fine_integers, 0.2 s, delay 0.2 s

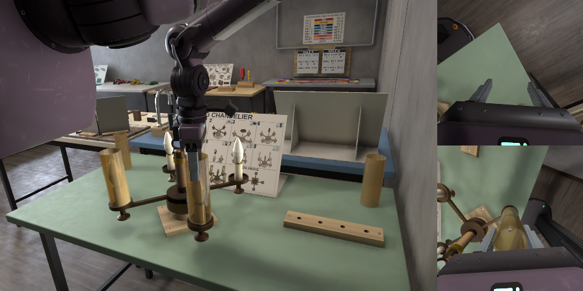R 337 -175 1026, 1 1 -100, -95 -32 -1, 57. L 486 512 1020, 0 0 -100, 63 78 0, 77. Base. Camera -231 -474 1308, 87 37 -33, 37 -93 -5
33688,-17504,102621,-25396,18251,53,5731,48582,51197,101959,-10425,-29625,-13,7716,0,0,0

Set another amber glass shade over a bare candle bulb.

33766,-17320,101913,-25394,18250,51,5130,48570,51196,101959,-10426,-29622,-27,7716,-8,1,-1
